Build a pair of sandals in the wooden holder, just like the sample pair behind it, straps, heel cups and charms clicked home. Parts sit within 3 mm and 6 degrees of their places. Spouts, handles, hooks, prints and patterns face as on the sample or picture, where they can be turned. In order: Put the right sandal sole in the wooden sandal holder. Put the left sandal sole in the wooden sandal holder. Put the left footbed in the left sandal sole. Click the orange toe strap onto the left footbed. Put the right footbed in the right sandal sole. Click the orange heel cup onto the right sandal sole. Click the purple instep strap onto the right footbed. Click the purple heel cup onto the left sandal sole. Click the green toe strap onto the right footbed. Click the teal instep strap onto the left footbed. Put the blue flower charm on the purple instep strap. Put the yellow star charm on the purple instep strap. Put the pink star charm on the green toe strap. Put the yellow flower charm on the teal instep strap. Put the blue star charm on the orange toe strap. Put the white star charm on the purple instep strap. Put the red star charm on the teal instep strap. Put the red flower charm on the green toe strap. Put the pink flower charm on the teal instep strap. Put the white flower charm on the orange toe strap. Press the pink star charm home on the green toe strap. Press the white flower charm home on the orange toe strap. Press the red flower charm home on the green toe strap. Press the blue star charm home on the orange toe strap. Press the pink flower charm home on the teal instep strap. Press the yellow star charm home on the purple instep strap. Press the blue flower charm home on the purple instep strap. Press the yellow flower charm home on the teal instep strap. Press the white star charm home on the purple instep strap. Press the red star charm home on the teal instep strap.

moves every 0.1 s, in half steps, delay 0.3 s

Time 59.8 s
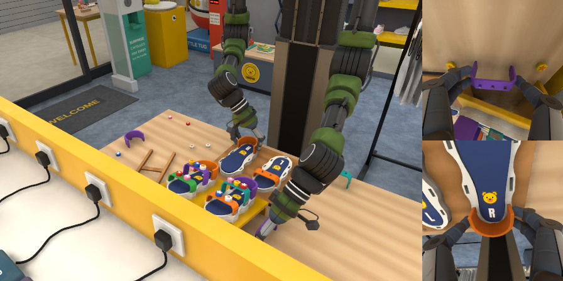C534 R532656470513598513421502562065t500457645i512539646m488538647e527588557 L536660379474594521437500422071t500545646i512457647m488457646e599582455

R499534502i500457486
R499540504t500549479i500458487m500458486
R499540504
R497538505
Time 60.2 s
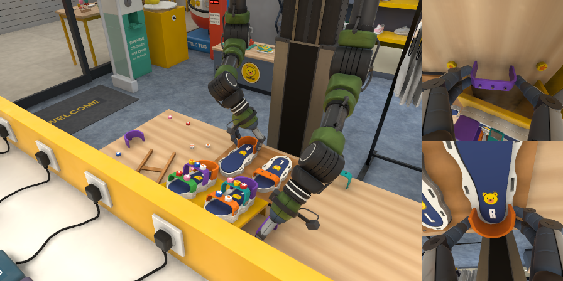C534 R532657469513598513421502562063t500459644i512540646m488538646e527587556 L537660380474594521437500423071t500545646i512457647m488457647e599581455

R497530505
R497522505
R497514505 L498500499
R497508505
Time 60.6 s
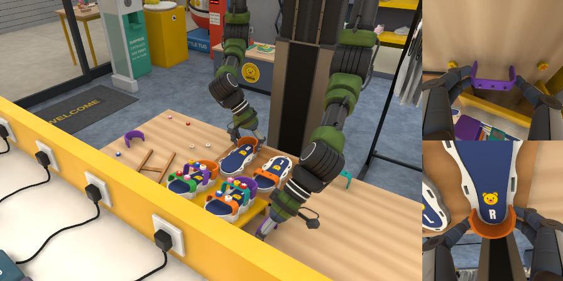C534 R532658469513598513421502562063t500460643i512540645m488539645e527587556 L537660380474594521437500423071t500545646i512457647m488457647e599581454

R497508503
hold
hold
R497508503t500539488i500467493m500467492 L501488502
